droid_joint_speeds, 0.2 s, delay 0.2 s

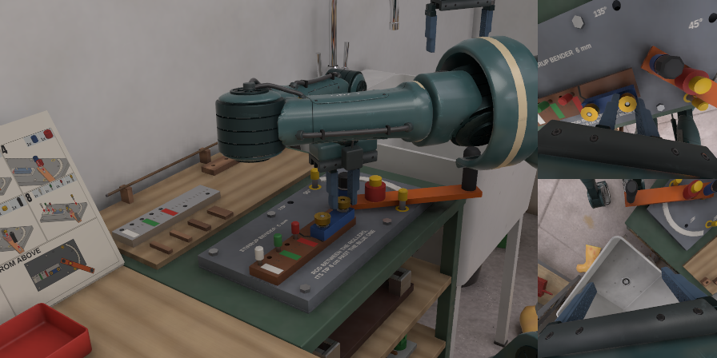R joints 116 8 -95 71 114 -97 63, 481 2 264, 0 0 -100, 0 100 0, 110. L joints 34 94 -42 140 86 -83 -126, 275 332 58, 1 0 -100, 10 -100 0, 27. Torso joints 362. Base. Camera -681 700 581, 88 -21 -42, -26 -97 -5

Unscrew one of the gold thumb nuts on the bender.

[0.00, 0.00, 0.00, 0.00, 0.00, 0.00, 0.00, 0.00, -0.03, 0.06, 0.01, 0.01, 0.02, 0.08, 2.17, 1.00, 0.000, 0.000, 0.000, 0.00]
